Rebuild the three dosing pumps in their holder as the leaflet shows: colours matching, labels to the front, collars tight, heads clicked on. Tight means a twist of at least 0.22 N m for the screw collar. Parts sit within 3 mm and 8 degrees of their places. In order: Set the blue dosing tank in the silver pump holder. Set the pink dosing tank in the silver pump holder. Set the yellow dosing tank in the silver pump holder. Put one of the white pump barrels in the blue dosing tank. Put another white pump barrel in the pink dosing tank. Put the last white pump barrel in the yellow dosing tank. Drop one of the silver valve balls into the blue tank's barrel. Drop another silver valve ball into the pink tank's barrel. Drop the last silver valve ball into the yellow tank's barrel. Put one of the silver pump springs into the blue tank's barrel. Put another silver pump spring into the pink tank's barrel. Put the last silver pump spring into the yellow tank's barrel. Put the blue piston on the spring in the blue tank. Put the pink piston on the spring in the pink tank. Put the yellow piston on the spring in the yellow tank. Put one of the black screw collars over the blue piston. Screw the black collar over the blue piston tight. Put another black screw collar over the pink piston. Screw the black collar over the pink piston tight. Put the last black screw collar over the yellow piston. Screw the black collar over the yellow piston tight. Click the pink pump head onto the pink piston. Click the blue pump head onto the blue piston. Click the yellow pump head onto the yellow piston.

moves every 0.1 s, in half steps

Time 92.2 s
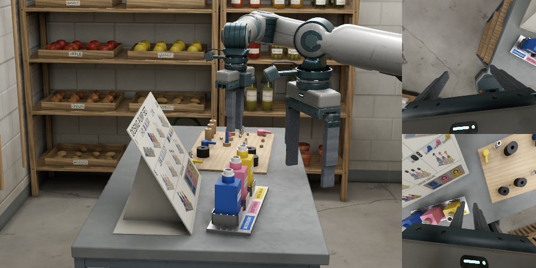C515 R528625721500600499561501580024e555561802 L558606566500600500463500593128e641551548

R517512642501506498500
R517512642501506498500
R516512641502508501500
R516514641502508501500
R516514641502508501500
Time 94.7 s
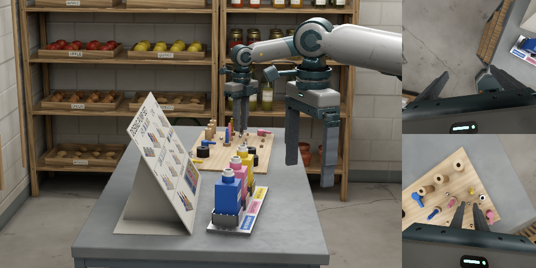C515 R538657836500600500575500567024e621578854 L558606566500600500463500593128e640551548

hold
hold
hold
R503496497
R502496494
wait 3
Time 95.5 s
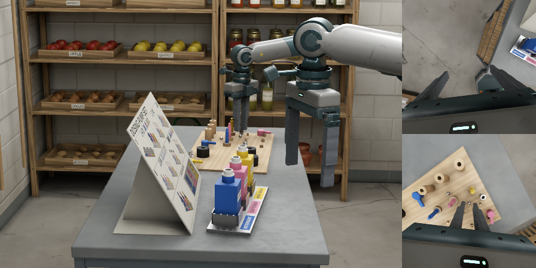C515 R538657835500600500575500567024e621578854 L558606566500600500463500593128e640551548

hold
R503506500
R503514500
R503522500
R503524500e490506497
R503522500e491504498
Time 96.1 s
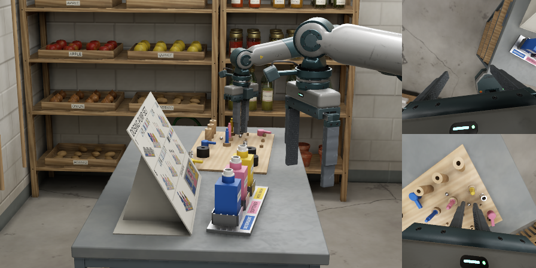C515 R538661835500600500575500567024e620578854 L558606566500600500463500593128e640551548

R501518498e490506497
R501510498
hold
hold
hold
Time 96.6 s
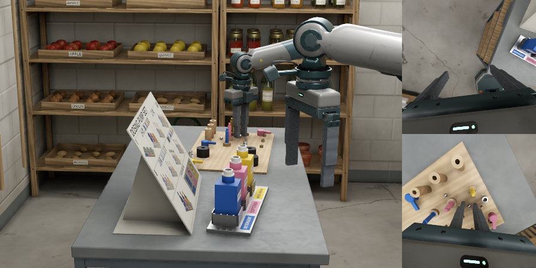C515 R538663835500600500575500567024e620579854 L558606566500600500463500593128e640551548

R503498500500500500476
hold
hold
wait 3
R503478497
R502454494
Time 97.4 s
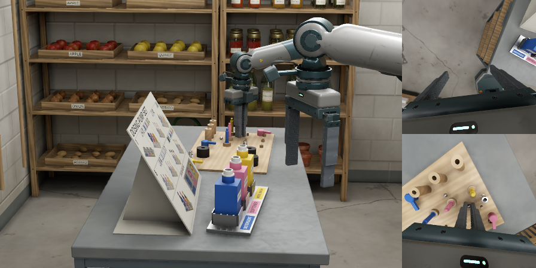C515 R538663835500600500575500567010e620579854 L558606566500600500463500593128e640551548

R501418477
R499394457
R498388431
R496396408
R495414387
